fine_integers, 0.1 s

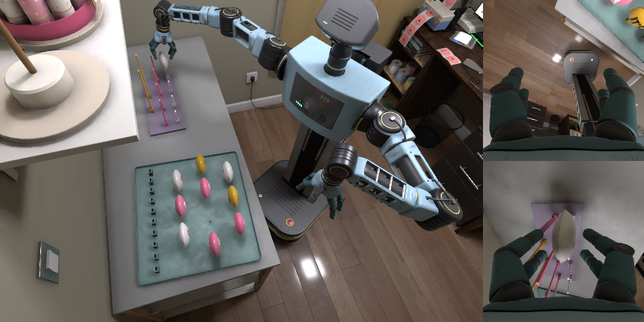R 214 -793 180, 18 -8 -98, -86 47 -20, 56, tips 19 -36 130, 19 36 131, -19 36 131, -19 -36 131. L 345 222 320, 0 0 -100, 0 -100 0, 112, tips 19 66 131, 19 -66 131, -19 -66 131, -19 66 131. Base. Camera 802 298 1157, -38 -35 -86, -71 70 3
21418,-79289,18005,-15321,25949,-2471,5609,1864,-3636,13041,1857,3593,13093,-1857,3582,13077,-1857,-3586,13068,34481,22163,32010,-31414,-9,36,11170,1857,6611,13104,1857,-6611,13103,-1857,-6610,13103,-1857,6615,13101,0,0,0

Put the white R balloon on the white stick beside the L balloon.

22984,-76220,19728,-15333,25961,-2397,5683,1864,-3663,13042,1857,3644,13095,-1857,3633,13078,-1857,-3637,13069,34475,22170,32011,-31416,-8,33,11170,1857,6611,13104,1857,-6611,13103,-1857,-6610,13103,-1857,6615,13101,5,8,-3
